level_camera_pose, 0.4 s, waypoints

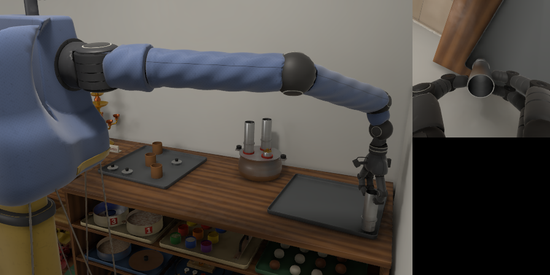R 599 683 1309, 1 100 0, -3 0 100, 40, tips 0 -35 159, 15 27 160, -15 28 160. Base. Camera 823, 0 32 95, 100 1 0
R650671577501600500497500600040t500500500i500500500m500500500 B500500500

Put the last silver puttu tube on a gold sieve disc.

R642658589501600500504500600025t500506498i500495498m500494498
